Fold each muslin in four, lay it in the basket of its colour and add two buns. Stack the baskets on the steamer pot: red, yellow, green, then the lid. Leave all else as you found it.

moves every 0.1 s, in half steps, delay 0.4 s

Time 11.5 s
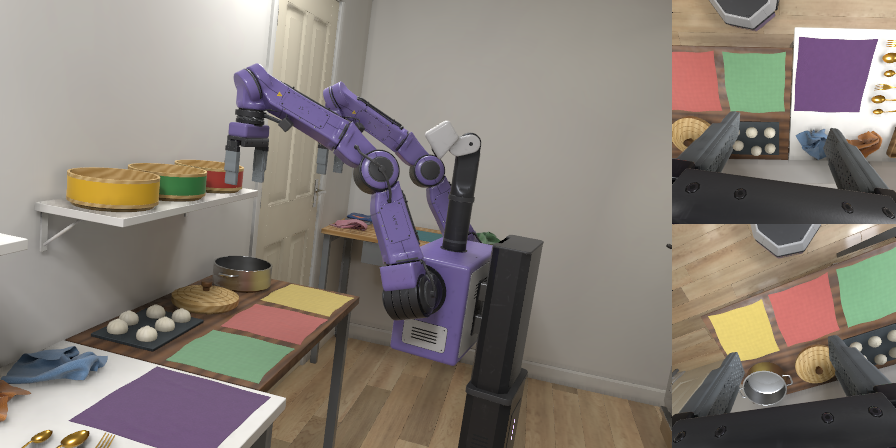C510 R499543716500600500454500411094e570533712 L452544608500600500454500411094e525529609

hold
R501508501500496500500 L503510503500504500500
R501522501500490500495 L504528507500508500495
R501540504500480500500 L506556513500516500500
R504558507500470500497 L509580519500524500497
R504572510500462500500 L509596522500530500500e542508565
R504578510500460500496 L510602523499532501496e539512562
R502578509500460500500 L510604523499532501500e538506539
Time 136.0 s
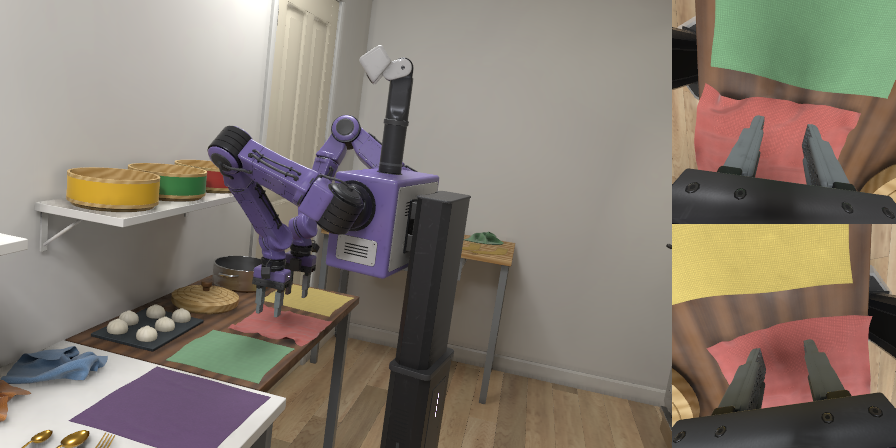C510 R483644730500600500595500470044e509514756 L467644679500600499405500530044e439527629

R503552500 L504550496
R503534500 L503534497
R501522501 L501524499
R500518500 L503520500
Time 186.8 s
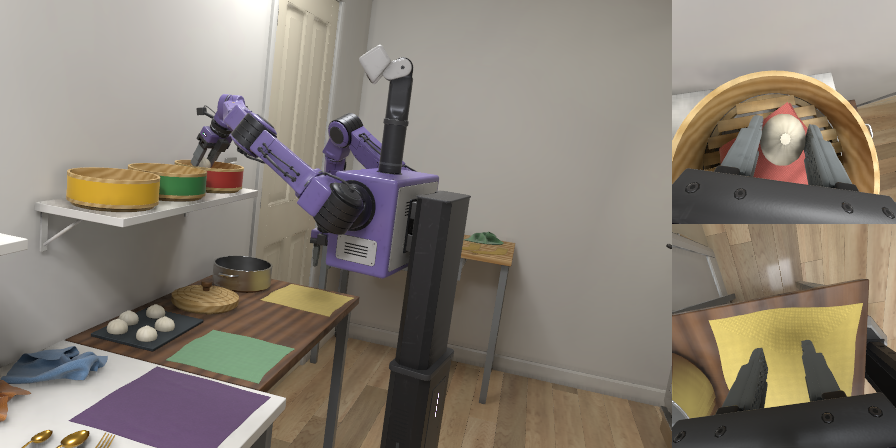C510 R501637799500600500595500470039e508512752 L398552743458585533561500579047e450518647

L500526500
L500532500
L503530500
L501524499
hold
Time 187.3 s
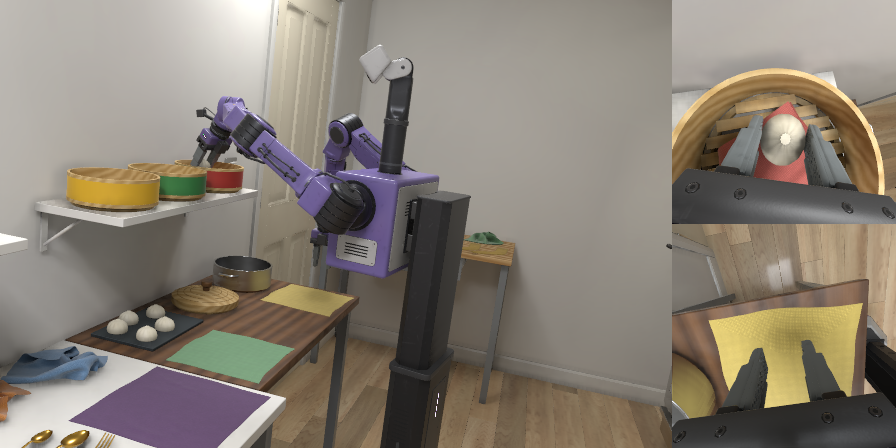C510 R501637799500600500595500470039e508512752 L398553743458585532561500579047e450518647

hold
L500500500
L500500500
hold
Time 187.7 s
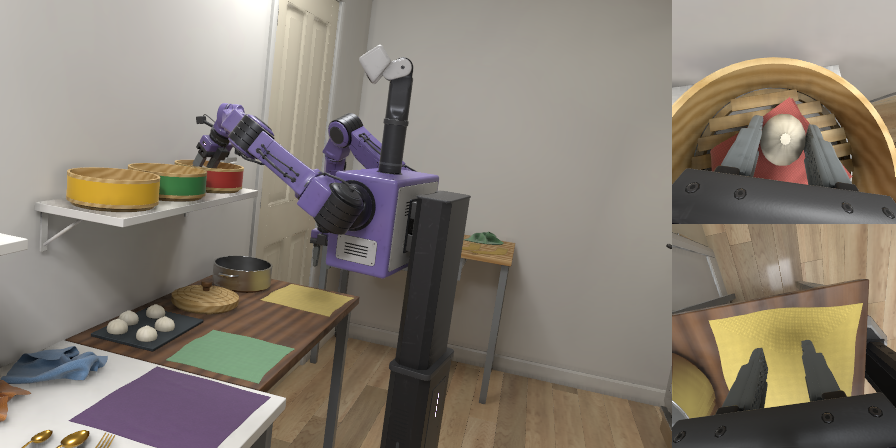C510 R501637799500600500595500470039e508512752 L398558743458585533561500579047e448519646

L500500500500500500510
hold
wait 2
L500498500500500500509
hold
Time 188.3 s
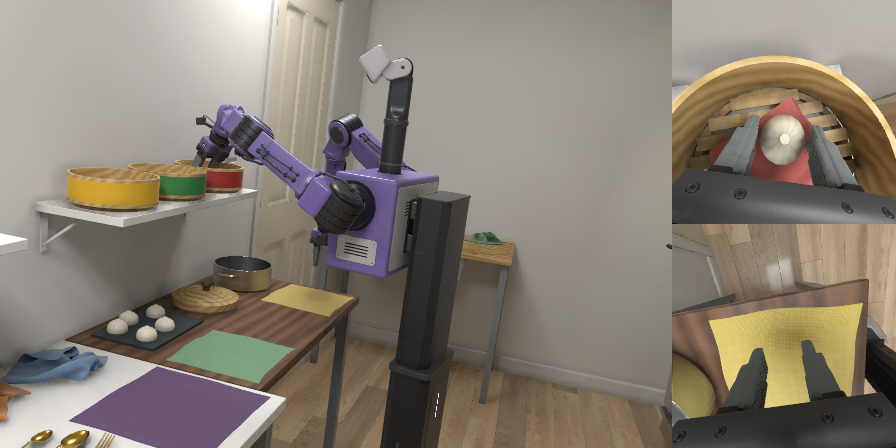C510 R501637799500600500595500470039e508512752 L398559743458585532561500579057e448519645

L500496500
hold
L501496499
hold
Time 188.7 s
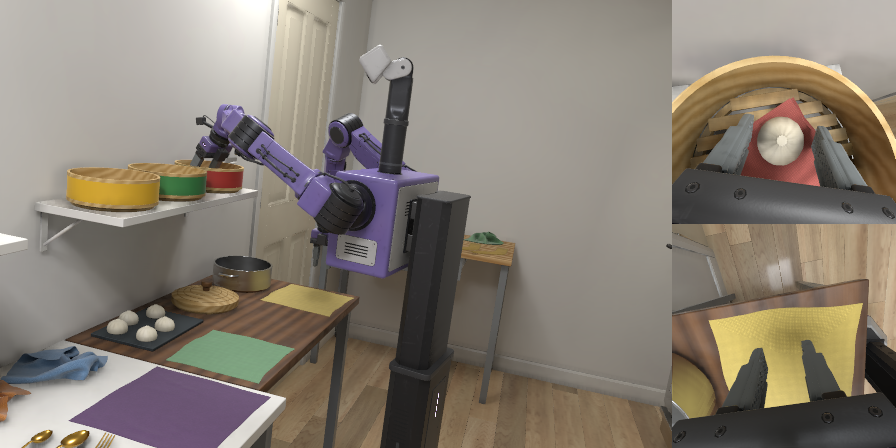C510 R501637799500600500595500470039e508512752 L398559743458585532561500579066e448520646

L500498500500500500503
hold
hold
hold
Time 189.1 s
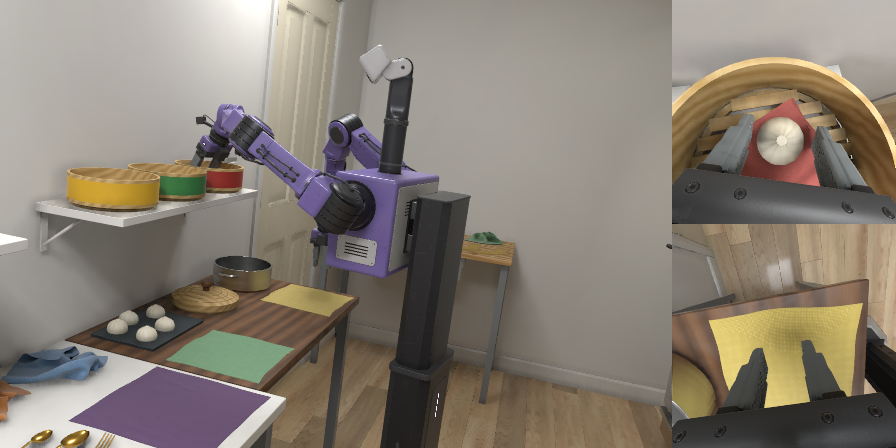C510 R501637799500600500595500470039e508512752 L398558743458585533561500579066e448519646

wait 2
L504488496
L509472492
L515452487e505484488
L521438484
